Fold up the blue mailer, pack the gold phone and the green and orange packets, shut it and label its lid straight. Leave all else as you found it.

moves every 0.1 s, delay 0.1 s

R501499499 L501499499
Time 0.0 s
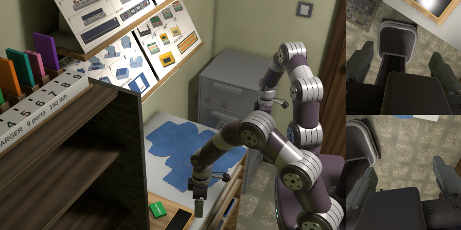C537 R603792612500600500515500599094e609677573 L525790491500600499515500599094e559678464

B500497498
B501490494
B503481489
B504471484
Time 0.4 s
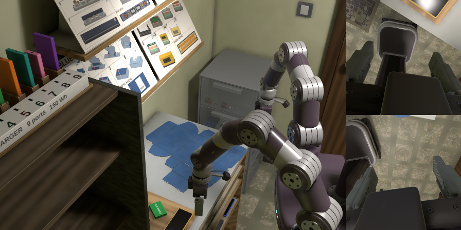C537 R604792614500600500516500599094e610677575 L525790494501600500516500599094e559678467

B505462479
B505455474
B506448470
B507443468
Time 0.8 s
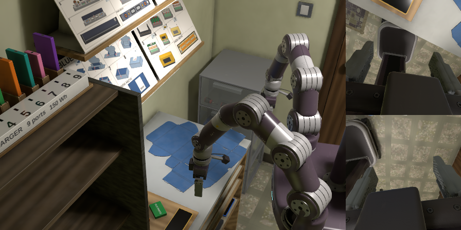C537 R614792634500600500523500597094e617677592 L527790519501600499523500597094e559678487

B507439466
B506438464
B507437464
B507439465
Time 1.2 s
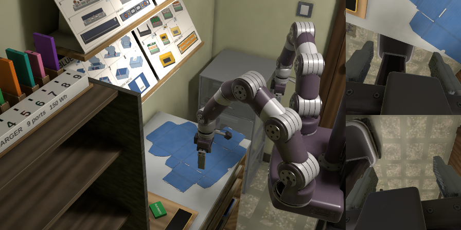C537 R633792661500600500533500595094e630677618 L534790556500600499533501594094e562678520

B506440466
B506445469
B506451472
B505458476
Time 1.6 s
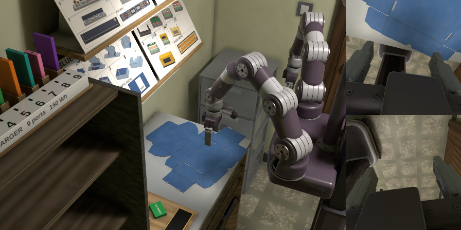C537 R653792685500600500542500591094e646677643 L544790590500600499542501591094e569677552

B504466481
B503475486
B502485491
hold
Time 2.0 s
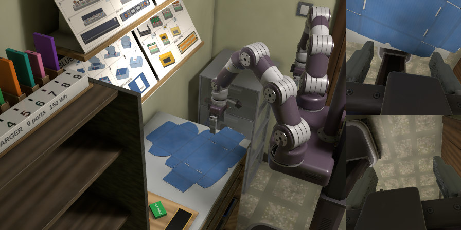C537 R664792697500600500547500588094e657676656 L551790608500600499547501588094e574677570

hold
hold
hold
hold
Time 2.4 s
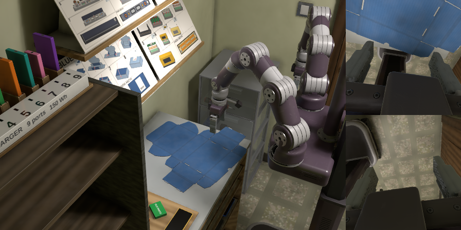C537 R664792696500600500547500588094e658676658 L550790608500600499547500588094e574677572

hold
hold
hold
hold
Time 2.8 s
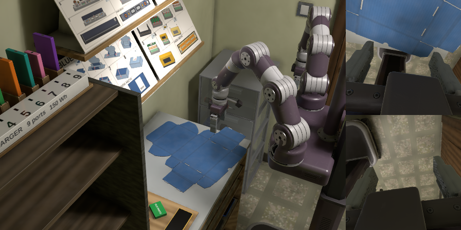C537 R665792697500600500547500588094e658677658 L551790609500600499547501588094e574678572

hold
R479498493500501500460 L481497494501502501460
R457496487501502501460 L462495489501504501460
R448494483501503501460 L453495485501505501460
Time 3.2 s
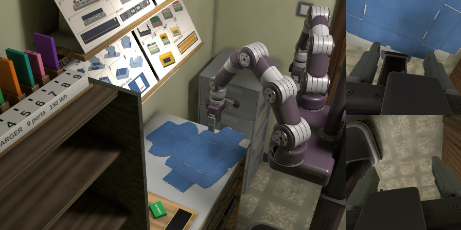C537 R659792695500600500548500588073e656676657 L546789607500600500549500587058e573678571

R447495482500503501460 L452495485501505502460
R448496483500503501460 L453495486501505502467
R450496484500503502481 L455494487501505502500
R450495484500503502500 L455494487501505502500
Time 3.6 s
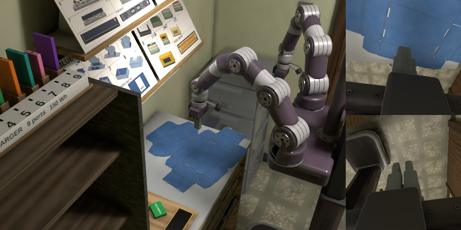C537 R636790688500600501552499586000e644673653 L525788601499600502555499583000e563680567

R449495483501503502500 L455494486501504503500
R448495483500503502500 L454495485501504503500
R448495483500503502500 L454494485501505502500
R448495484500503502500 L454494486501505502500
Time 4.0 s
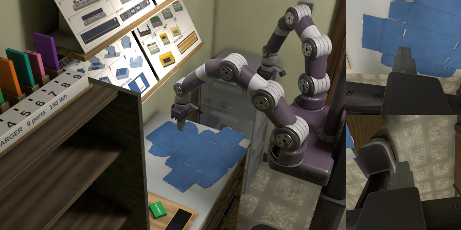C537 R614788682499600502556499583000e632671648 L505785596496600503561499579000e554684562

R449496483500503502500 L457495487501505502500
R449496484500503503500 L474497492
R449495484500503503500 L492498497
R450495484500503502500
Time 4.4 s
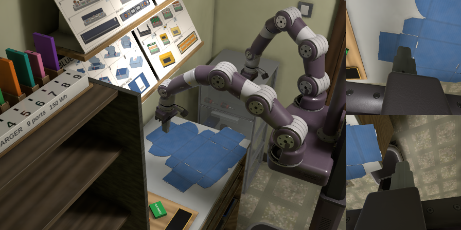C537 R591787675497600503559499580000e621672643 L491784592496600505565499576000e546691559

R449495484500502502500 L502499499500500501500
R448495484500502502500
R448496484500503502500
R448496484501503502500 L500499499
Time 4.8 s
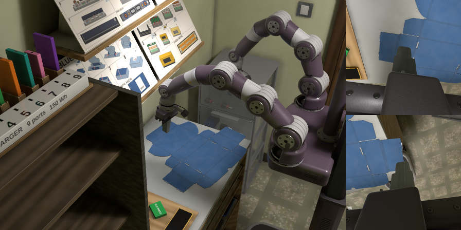C537 R569785669496600504563499578000e610675639 L491784592495600505565500576000e546691559

R452496485501503502500
R471497490
hold
hold
